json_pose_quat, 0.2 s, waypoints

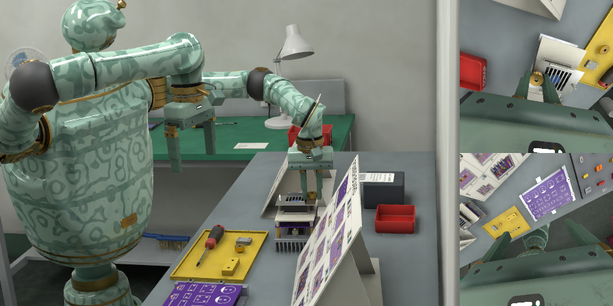R 464 -121 345, 0 0 -100, 0 -100 0, 110. L 519 287 128, -1 1 -100, -91 -41 1, 25. Base. Camera 1280 -1210 754, -53 80 -29, 84 53 -8
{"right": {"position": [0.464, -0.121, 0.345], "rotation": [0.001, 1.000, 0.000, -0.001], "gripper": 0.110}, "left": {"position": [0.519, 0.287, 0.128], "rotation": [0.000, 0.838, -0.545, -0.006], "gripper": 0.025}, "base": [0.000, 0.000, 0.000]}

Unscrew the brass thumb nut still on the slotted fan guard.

{"right": {"rotation": [0.000, 1.000, 0.000, -0.001]}, "left": {"rotation": [-0.002, 0.996, -0.086, -0.006], "gripper": 0.000}}
